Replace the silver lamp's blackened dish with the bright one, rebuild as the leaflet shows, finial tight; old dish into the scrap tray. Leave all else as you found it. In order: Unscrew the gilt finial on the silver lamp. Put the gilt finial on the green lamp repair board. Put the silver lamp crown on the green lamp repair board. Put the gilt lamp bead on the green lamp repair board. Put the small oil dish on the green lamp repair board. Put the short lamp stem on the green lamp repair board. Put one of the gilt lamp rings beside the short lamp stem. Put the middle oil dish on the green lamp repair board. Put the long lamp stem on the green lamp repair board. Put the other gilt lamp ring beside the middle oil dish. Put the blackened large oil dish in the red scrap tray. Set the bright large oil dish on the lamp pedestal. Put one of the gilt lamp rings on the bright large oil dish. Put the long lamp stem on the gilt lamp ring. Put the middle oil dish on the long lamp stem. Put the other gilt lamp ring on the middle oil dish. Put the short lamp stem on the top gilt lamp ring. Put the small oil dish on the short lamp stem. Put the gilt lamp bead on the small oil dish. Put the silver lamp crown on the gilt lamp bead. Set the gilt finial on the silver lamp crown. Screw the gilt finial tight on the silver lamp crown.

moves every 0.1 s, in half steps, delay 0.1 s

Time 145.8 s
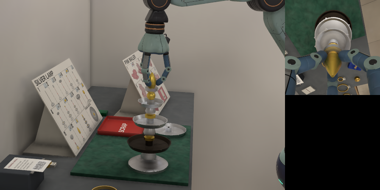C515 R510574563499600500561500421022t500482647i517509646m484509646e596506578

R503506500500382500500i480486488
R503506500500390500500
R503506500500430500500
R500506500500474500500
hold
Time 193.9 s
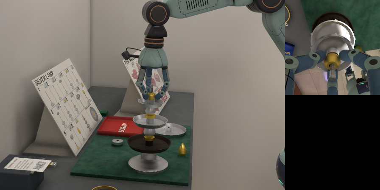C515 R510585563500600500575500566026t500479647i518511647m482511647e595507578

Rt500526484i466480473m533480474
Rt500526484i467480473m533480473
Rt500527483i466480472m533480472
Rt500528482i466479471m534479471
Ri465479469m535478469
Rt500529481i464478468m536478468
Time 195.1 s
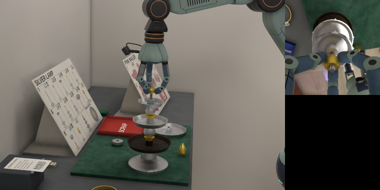C515 R510580563500600500575500566019t500482645i515509645m486509645e595507578

R500444500
R500458500
R500476500
R500490500
hold
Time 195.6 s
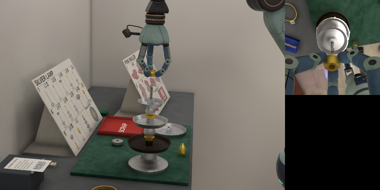C515 R510567563500600500575500566019t500481645i515509645m485509645e596506578

hold
R500502520t500530480i464477467m535476467
R501508543
R503524567
R504542580
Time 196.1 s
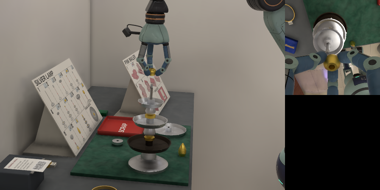C515 R510568568500600500575500566019t500481645i515509645m485509645e596506580

R504560582
R505572575
R505582571
R503586567
R502590561
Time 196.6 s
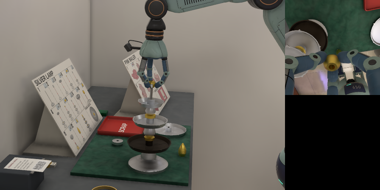C515 R512585589500600499575500566019t500481645i515509645m485509645e597506587

R503592557
R503594554
R502594551
R501598546
R502600541
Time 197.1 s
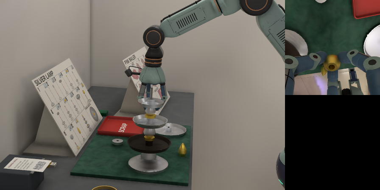C515 R512610604500600499575500566019t500481645i515509645m485509645e590511593

R503602537
R503598530
R501584518
R500562507
R500542500
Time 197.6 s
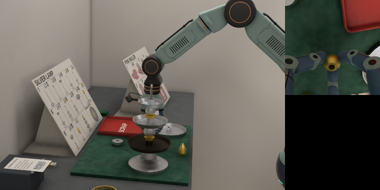C515 R513636613500600499576500566019t500481645i515509645m485509645e581522598

R500524500
hold
hold
hold
hold
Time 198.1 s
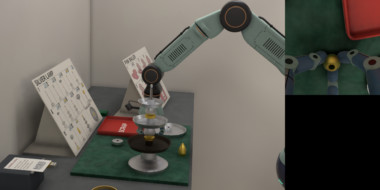C515 R513643613500600500575500566020t500481645i515509645m485509645e578525599

Rt500517492i480486487m520485487
Rt500501500i499500500m501500500
Rt500498500i501501500m499501500
Rt500497500i503502500m497502500
Rt500493500i506504500m493504500
Rt500492500i508504500m492504500
Rt500495501i506503501m493503501
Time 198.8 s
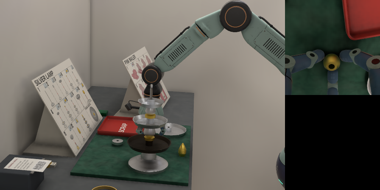C515 R513643613500600500575500566032t500475646i520512646m480512645e578524599

Rm495502501
Rm496502501
hold
Ri502501500
Rm498501501
Ri502501500
Ri500500501
hold
R501490498t500496500i503502500m494503501
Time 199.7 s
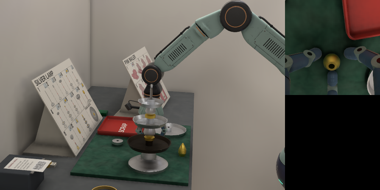C515 R513642613500600500575500566042t500471646i526515647m475515646e578524599

R501468498
R499440492m498502500
R499416477m501500500
R498398462
R498392452
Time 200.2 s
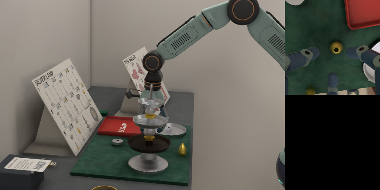C515 R513628610500600500575500566050t500468646i529517646m471517647e583518597

R497394443
R498398439
R496398435498502499500
R497400433
R496404430
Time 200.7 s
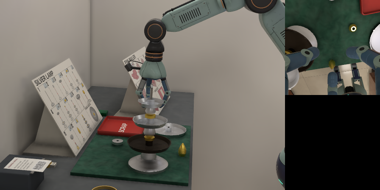C515 R512599594500600500576500565050t500468646i529517646m472517647e593508589

R496404428
R495406425
R495410422
R497428426
R498448432
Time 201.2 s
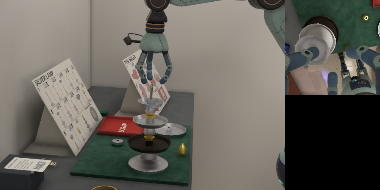C515 R511573573500600500576500565050t500468646i529517646m472517647e597505582

R496480448
R496510468
R498522486
R501514496
hold
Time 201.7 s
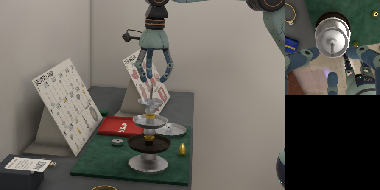C515 R510571563500600500576500565050t500468646i529517646m472517647e596507578

R500500500
hold
R500512500
R500534500
R499552502
R499562502
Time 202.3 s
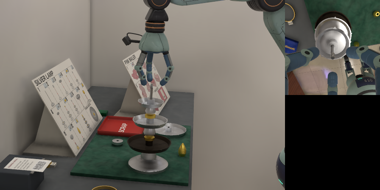C515 R511575563500600500576500565050t500468646i529517646m472517647e596507578

R500558500
R500540500
R500520500
R500508500
hold
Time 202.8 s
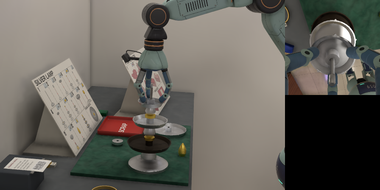C515 R510587563500600500576500565050t500468646i529517646m472517647e594508578

hold
hold
R500504500t500511500i490494500m511494500
R500508500t500512500
R500508500t500512500i490494500m511493499
R500506500t500504498i495497498m506496497
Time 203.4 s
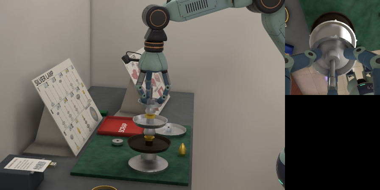C515 R510588563500600500576500565035t500476647i523513647m478513647e594508578

Rt500515493i481489490m520488489
Rt500504499i495497498m505497498
R500500500t500516493i481489489m519489489
Rt500528483i467481474m532481473
Rt500534476i462478464m538478463
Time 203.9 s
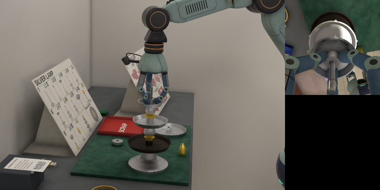C515 R510589563500600500576500565019t500482645i515509645m486508645e594508578

Ri463478466m537478465
Rt500532477i465478467m536478466
Rt500532478m535478466
R500498500i464477466m535477465
R500492500
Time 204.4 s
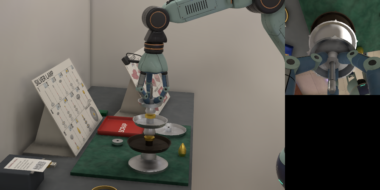C515 R510589563500600500576500565016t500484645i514509644m488509644e594508578

R500482500
R500464500
R500448500
R500438500
R502432501
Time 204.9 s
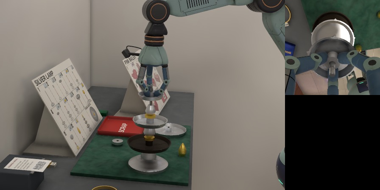C515 R510582563500600500576500565016t500483645i514509644m487508644e595507578

R503444500
R501462498
R500480500
hold
hold
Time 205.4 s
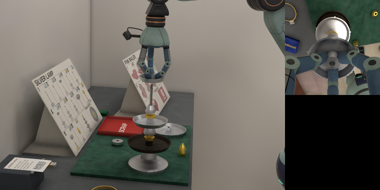C515 R511569563500600500576500565016t500483645i514509644m487508644e596506578

hold
R495494516
R490488537t500532477i465476466m535476465
R483490564
R478502581500498500500
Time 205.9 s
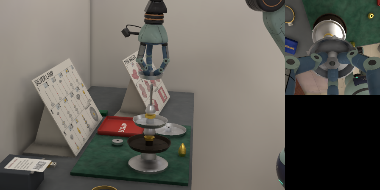C515 R509568569500600500576500565016t500483645i514509644m487508644e596507579

R477530582
R479558579
R483582564
R487592548
R491600536502500501500
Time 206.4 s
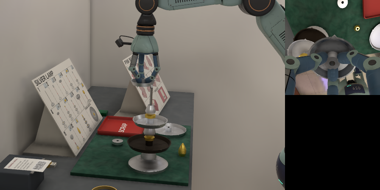C515 R504582589500600499575500566016t500483645i514509644m487508644e591510587

R493602527
R493606520
R494606518502500501500
R497606515
R497608510
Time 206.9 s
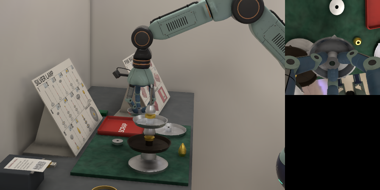C515 R502611596500600500575500566016t500483645i514509644m487508644e584517590

R498604506
R499600502t500533476i465476467m534475466
R499584502
R500562500
R500542500
